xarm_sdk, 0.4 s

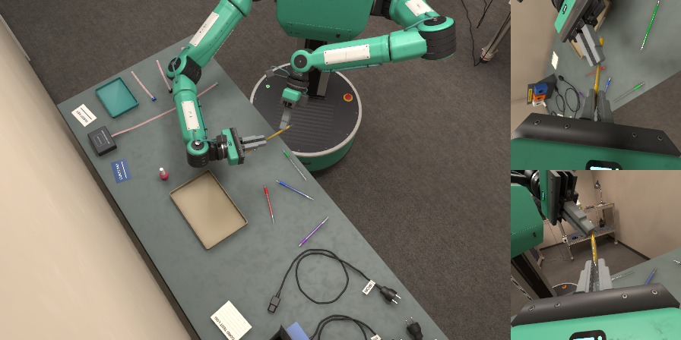R 634 -130 151, -45 89 -13, 89 45 -1, 10. L 591 -66 196, 69 -15 -71, -69 18 -70, 6. Camera 1372 -21 1472, -43 -8 -90, -17 99 0
right.set_servo_cartesian([633.7, -129.9, 150.6, -176.1, -82.5, 112.8])
right.set_gripper_position(76)
left.set_servo_cartesian([590.6, -65.8, 195.8, -135.4, 1.0, -103.7])
left.set_gripper_position(43)

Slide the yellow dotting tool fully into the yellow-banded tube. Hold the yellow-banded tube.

right.set_servo_cartesian([633.5, -129.6, 150.9, -176.1, -82.4, 112.8])
right.set_gripper_position(59)
left.set_servo_cartesian([592.0, -68.9, 193.2, -135.3, 1.0, -103.8])
left.set_gripper_position(0)
